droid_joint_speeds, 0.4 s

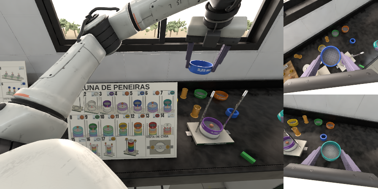R joints 91 28 -87 45 -66 54 -37, 756 -175 1046, 51 51 -69, 71 -70 0, 81. L joints 115 27 -83 81 -99 102 68, 587 176 1216, 47 15 -87, 31 -95 0, 80. Torso joints 380. Base. Head 43 35. Camera 135 60 1367, 60 56 -57, 68 -73 0

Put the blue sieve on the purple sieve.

[0.00, 0.00, 0.00, 0.00, 0.00, 0.00, 0.00, 0.41, 0.21, -0.92, -0.31, -0.87, 0.15, 0.10, 0.59, 0.41, -0.002, 0.000, 0.000, 0.000, 0.00, 0.00]
